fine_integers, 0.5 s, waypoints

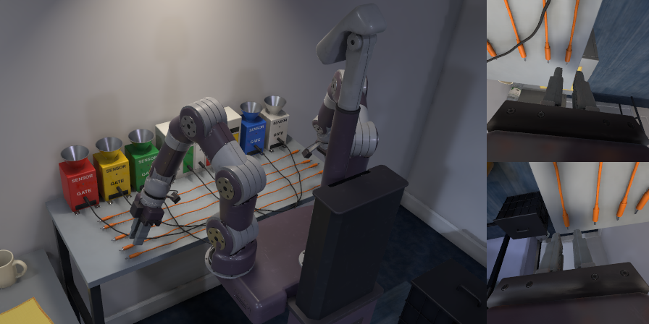R 325 -421 869, 0 -39 -92, 100 3 -1, 21. L 318 338 873, 0 39 -92, -100 2 1, 20. Base. Camera -717 739 1907, 67 -48 -57, -55 -83 7
32502,-42095,86899,19711,20320,-4150,2072,31812,33786,87318,-19776,20219,4164,2038,0,0,0

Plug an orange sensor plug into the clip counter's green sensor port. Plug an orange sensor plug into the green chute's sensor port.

32325,-42556,81390,19926,20062,-4238,2072,31997,33896,81562,-20025,19860,4347,2038,19,3,-1
